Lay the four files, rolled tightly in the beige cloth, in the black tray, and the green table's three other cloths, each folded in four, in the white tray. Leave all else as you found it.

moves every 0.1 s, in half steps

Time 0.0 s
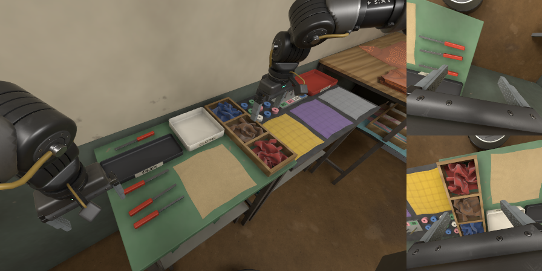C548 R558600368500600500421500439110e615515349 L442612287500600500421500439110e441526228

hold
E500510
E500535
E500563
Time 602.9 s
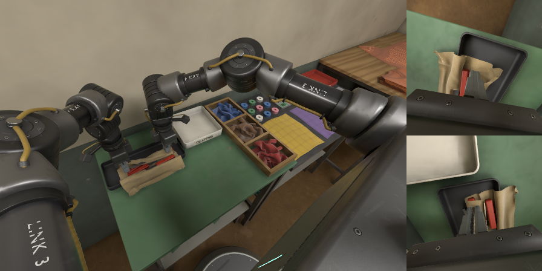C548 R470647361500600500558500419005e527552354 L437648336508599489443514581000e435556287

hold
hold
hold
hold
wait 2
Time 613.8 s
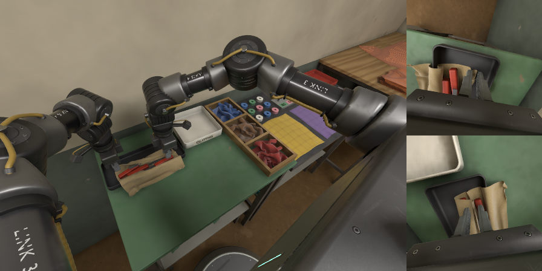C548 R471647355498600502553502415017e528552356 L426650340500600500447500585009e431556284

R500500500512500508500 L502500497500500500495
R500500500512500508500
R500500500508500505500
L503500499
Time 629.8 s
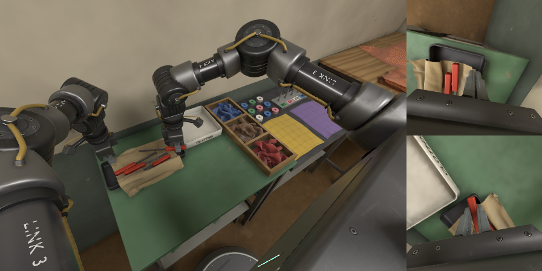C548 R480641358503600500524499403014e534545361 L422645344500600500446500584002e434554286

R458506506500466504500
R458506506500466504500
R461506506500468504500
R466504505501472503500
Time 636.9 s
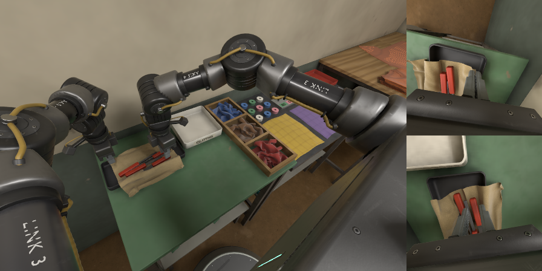C548 R470644353501600501564500423023e526550353 L422644344500600500446500584002e434554286

R501520498497498501500
R500516500
R500510500
hold
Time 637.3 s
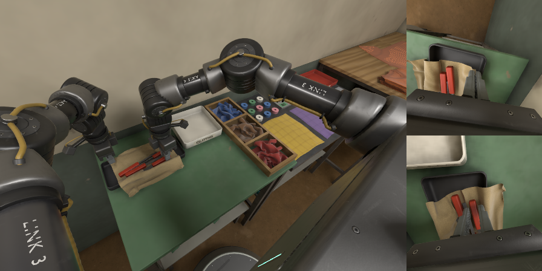C548 R470647353500600500564499423019e526553353 L422644344500600500446500584002e434554286

hold
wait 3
R500500500
R500502500
R500506500
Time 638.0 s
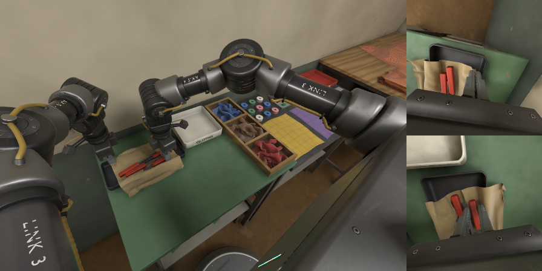C548 R470648353500600500564499423019e526553353 L422644344500600500446500584002e434554286

R500510500502498501500
R500510500
R500508500
R500506500
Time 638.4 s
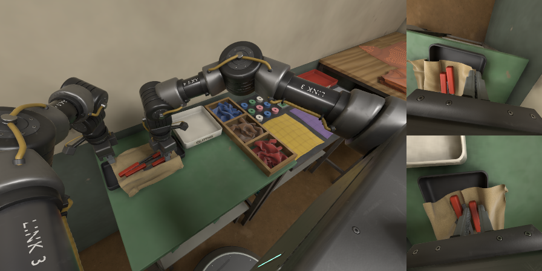C548 R469650353500600500565500424019e526554353 L422644344500600500446500584002e434554286

hold
hold
hold
R502498501500500500488
hold
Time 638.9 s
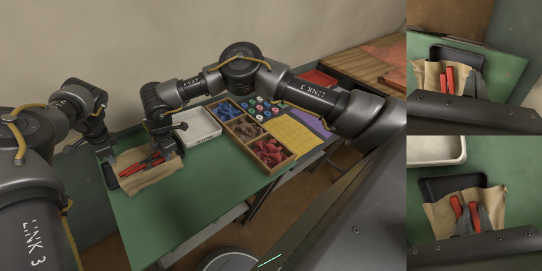C548 R470650353500600500565500424019e526555353 L422644344500600500446500584002e434554286

R500500500
hold
hold
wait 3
R502494501502500497500
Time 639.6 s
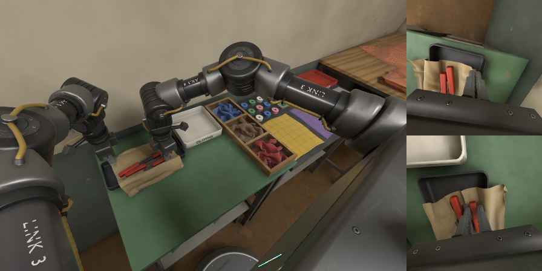C548 R470650353500600500565500424015e526555353 L422644344500600500446500584002e434554286

R505490503503500495500
R507488507506500494500
R511490509505500496500
R516492512503500495500
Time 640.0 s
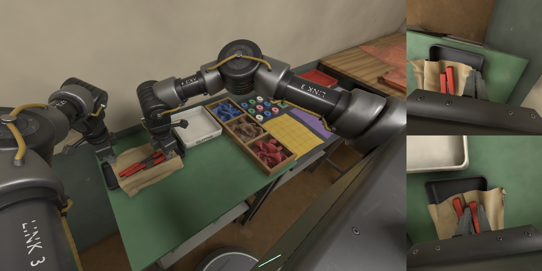C548 R471648354504600504565500424015e525553352 L422644344500600500446500584002e434554286

R519492515503500495500
R518492516
R518492516502500497500
R521494516502500497500
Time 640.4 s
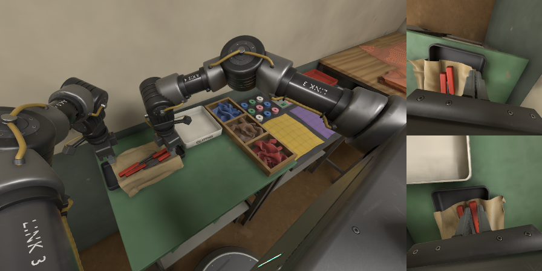C548 R475646358506600505565500424015e526551354 L422644344500600500446500584002e434554286

R523494517502500497500
R521494518504500498500
R518494516504500498500
R515494510501502498500
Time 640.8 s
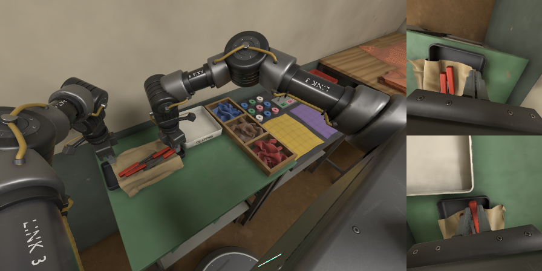C548 R479645361509599508565500424015e529550356 L422644344500600500446500584002e434554286

R508490505497502501500
R504488500491506511500e530484531
R500486496486510517500
R501488498489508514500
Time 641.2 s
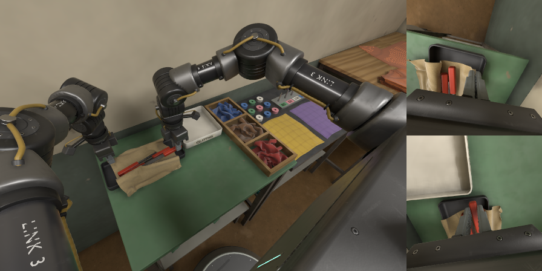C548 R480643361501600501561500421015e534547362 L422645344500600500446500584002e434554286

hold
hold
hold
hold
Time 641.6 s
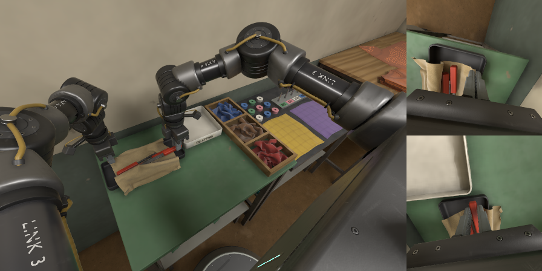C548 R480642361500600500560500420015e536547364 L422645344500600500446500584002e434554286

hold
R508498495500502500500
R513498491501504498500
R518498487501506498500
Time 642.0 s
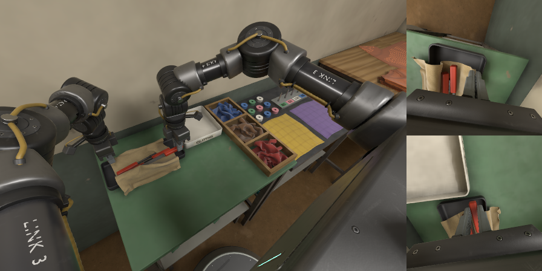C548 R482642360501600501559500419015e537547364 L422644344500600500446500584002e434554286

R523496486502508497500
R527496487502510497500
R528498489502510497500
R527500491500508496500
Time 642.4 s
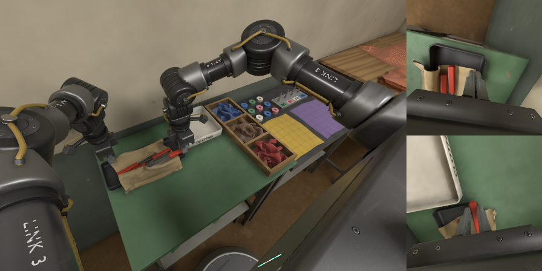C548 R487642358503600502553500415015e539546366 L422644344500600500446500584002e434554286

R527500491500508496500
R521500492502506497500
R517500496
R510498499501502498500
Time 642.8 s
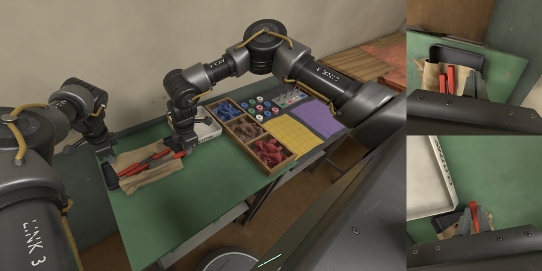C548 R491642357506600503550500413015e541546367 L422644344500600500446500584002e434554286

hold
hold
R498500499
hold
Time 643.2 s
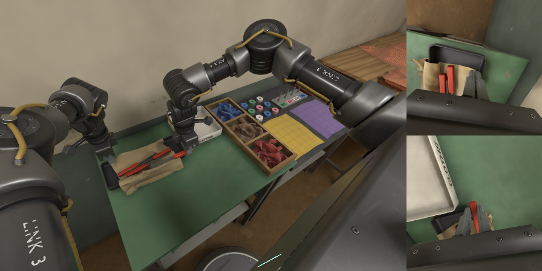C548 R491642356506600503549500413015e541546367 L422644344500600500446500584002e434554286

hold
R488496497497498505500
R472494496494494510500
R460496496494494510500
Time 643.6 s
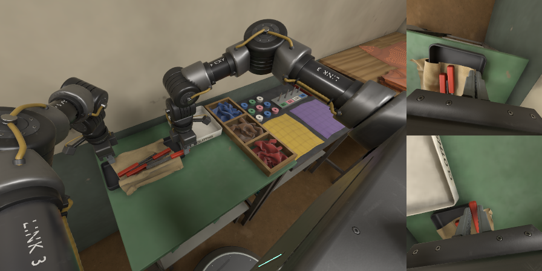C548 R488641356502600501551500414015e541546368 L422644344500600500446500584002e434554286

R456500495495496508500
R454502494497496505500
R450506497498496506500
R452508498500496504500
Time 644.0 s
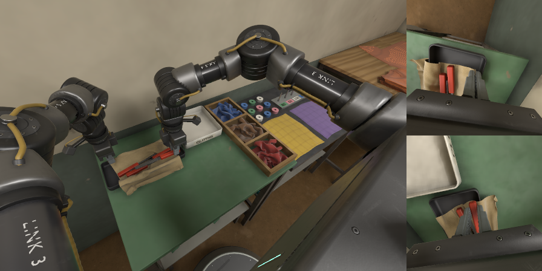C548 R477642355498600498554500416015e536548364 L422644344500600500446500584002e434554286

R456508498
R468506498499498502500
R478504498
R488502500
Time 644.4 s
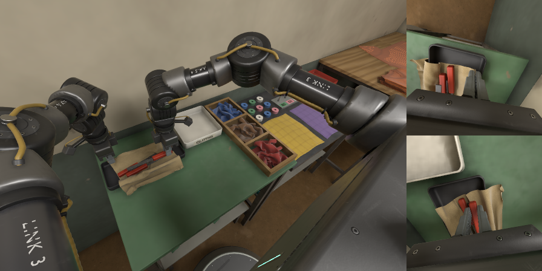C548 R471643355497600498555500416015e531551359 L422645344500600500446500584002e434554286

hold
hold
hold
R503506499498502503500
R506512499496502507500
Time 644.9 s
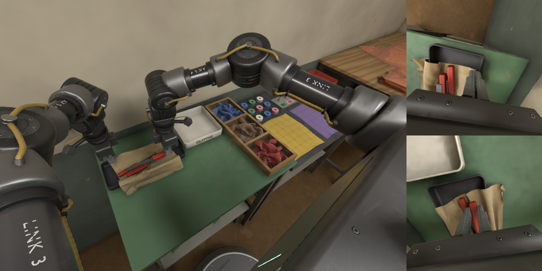C548 R471644355496600497555500416015e531551359 L422644344500600500446500584002e434554286

R506514499495502508500
R506514499495502508500
hold
R501502498499502502500
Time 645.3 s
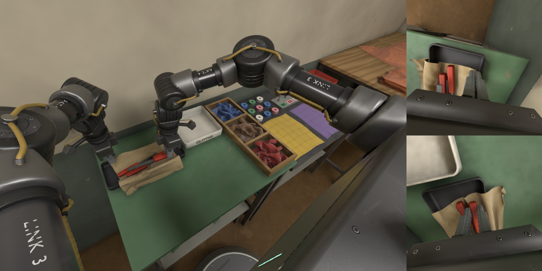C548 R472647355491599494553500415015e535554363 L422644344500600500446500584002e434554286

hold
hold
hold
R502502501
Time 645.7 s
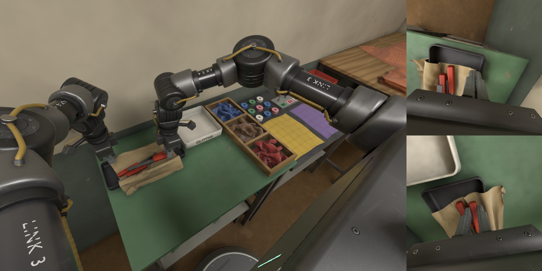C548 R472647355491599494553500415015e535554363 L422644344500600500446500584002e434554286

R500506500
R500510500
R500510500
R500510500
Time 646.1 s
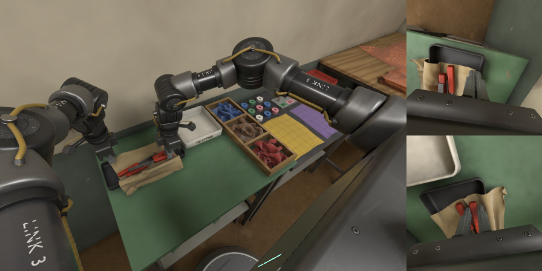C548 R472648355491599494553500415015e535555363 L422644344500600500446500584002e434554286

R500508500
R500506500
R500500500
hold
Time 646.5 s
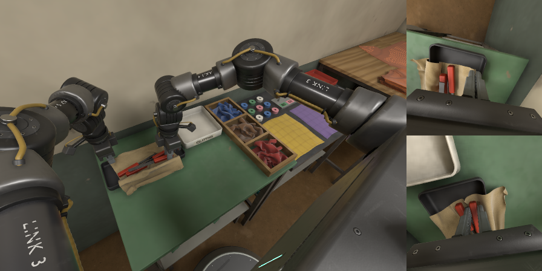C548 R472649355491599494553500415015e535556363 L422644344500600500446500584002e434554286

hold
hold
hold
hold
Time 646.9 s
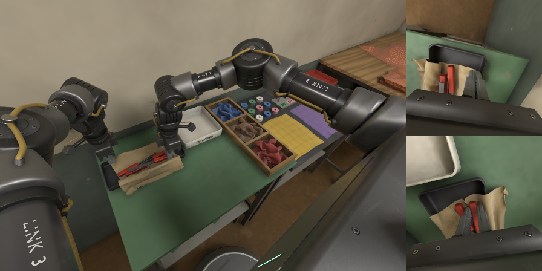C548 R472649355491599494553500415015e535556363 L422644344500600500446500584002e434554286

R500500500500498500506
R501500498500498500510
R501500498499500502504
R501498498
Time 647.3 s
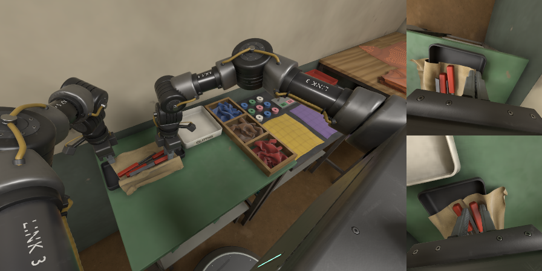C548 R472649355491599494554500416025e535556363 L422644344500600500446500584002e434554286

R500490500501500498500
R500482500503500495500
R501474498504500493500
R499472502505500492500
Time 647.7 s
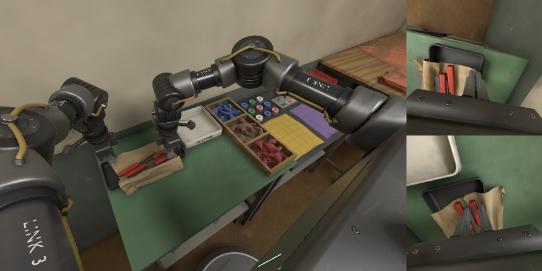C548 R472646355493600496553500415019e534553362 L422644344500600500446500584002e434554286

R489470514504500493500
R479476529504500493504
R470478547503500495500
R463480555503498495505
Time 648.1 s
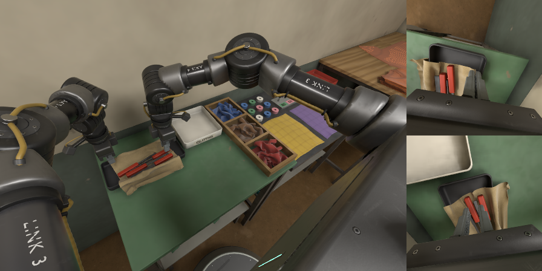C548 R468641360498600498553500415023e528551355 L422644344500600500446500584002e434554286

R466484549
R474490533
R485494519503500499500
hold
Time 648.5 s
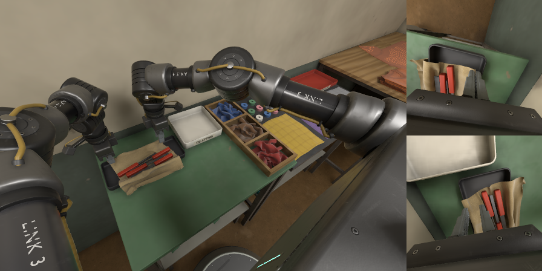C548 R463638368500600499554500416024e520554344 L422645344500600500446500584002e434554286

hold
R502500501
hold
hold
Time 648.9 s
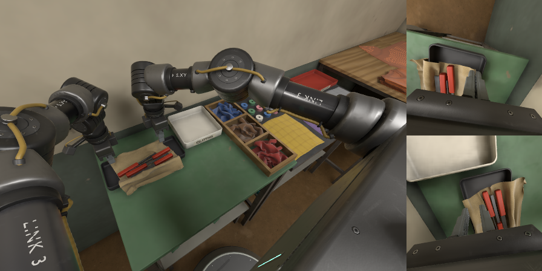C548 R463638369500600500554500416024e520554344 L422644344500600500446500584002e434554286

R499508509
R496516517500502500500
R494524520
R494526520e493530486
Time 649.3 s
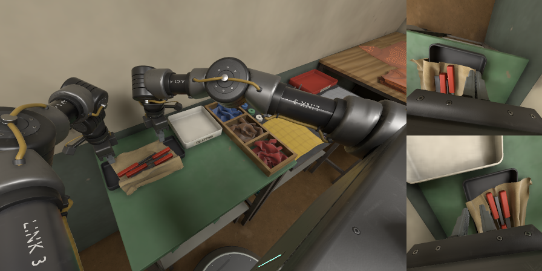C548 R462641371500600500553500415024e518559341 L422644344500600500446500584002e434554286

R496526514e498520496
R498522511e499514502
R501514506e499510502
hold
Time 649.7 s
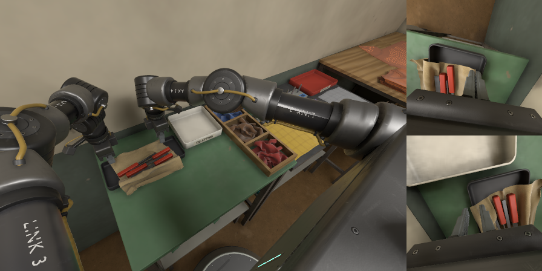C548 R462646374500600500553500415024e518562341 L422644344500600500446500584002e434554286

hold
hold
R500506500
R500512500
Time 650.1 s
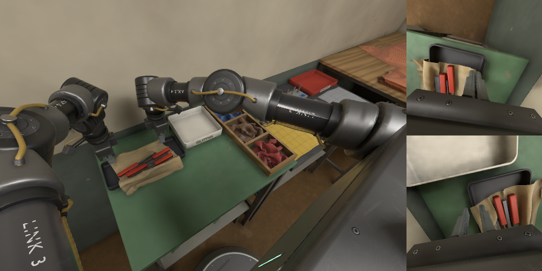C548 R462646374500600500553500415024e518563341 L422644344500600500446500584002e434554286

R499514497
R501512498
R500508500
hold
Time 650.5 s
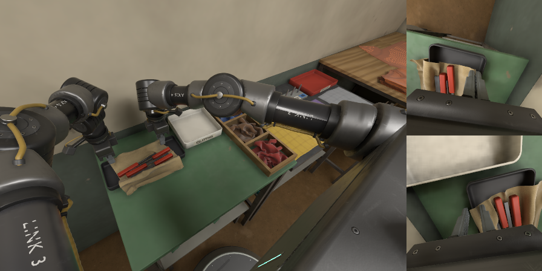C548 R462649374500600500553500415024e518565340 L422644344500600500446500584002e434554286

hold
R500500500
R500500500500500500495
hold
R501500498
hold
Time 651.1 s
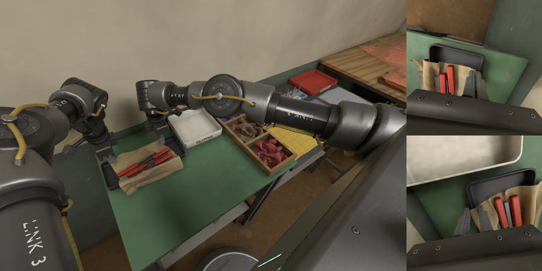C548 R462649374500600500553500415019e518565340 L422644344500600500446500584002e434554286

R500498500500502500496
hold
R500500500500500500500
hold
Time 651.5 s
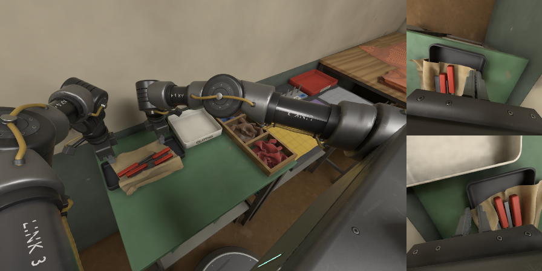C548 R462649374500600500553500415015e517565340 L422644344500600500446500584002e434554286

R500498500500500500496
Re504484509
R500494500
R502494501e499496502
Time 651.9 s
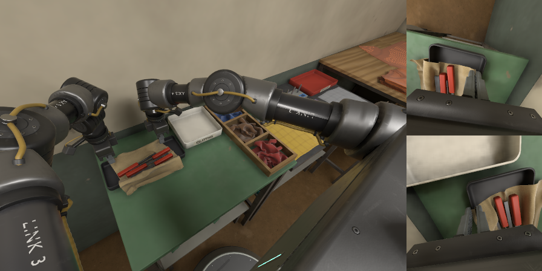C548 R462648374500600500553500415011e518563341 L422644344500600500446500584002e434554286

R500494500500500500497e497506493
R500494500500500500506e497506493
R500494500e499500497
Re501496503
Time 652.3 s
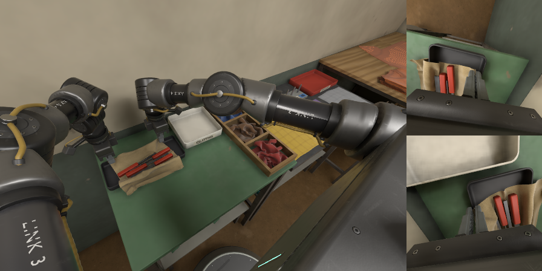C548 R461647374500600500553500415007e518564340 L422645344500600500446500584002e434554286

hold
hold
hold
R500500500500500500495
R501500498
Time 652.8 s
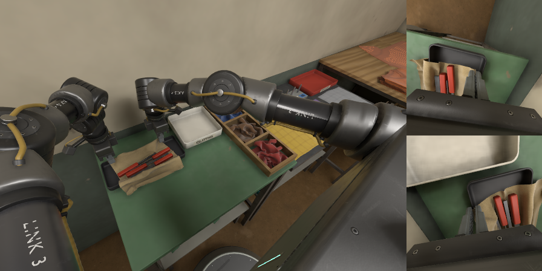C548 R462647374500600500553500415007e518563340 L422644344500600500446500584002e434554286

hold
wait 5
R500498500
hold
hold
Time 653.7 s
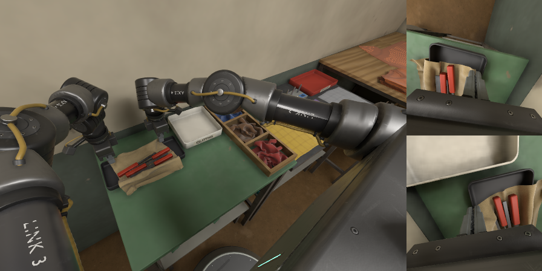C548 R462647374500600500553500415003e518563341 L422645344500600500446500584002e434554286

hold
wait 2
R501496498
hold
hold
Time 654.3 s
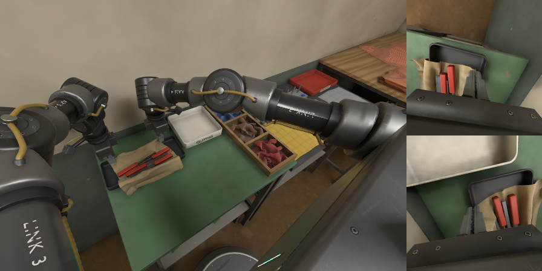C548 R462647374500600500553500415003e518563341 L422644344500600500446500584002e434554286

hold
R499496502502500501500 L498498503503500502500
R497494505505500503500 L495498508505500503500
R497494508507500507500 L492498512507500504500
R496494510509500508500 L493498515507500507500
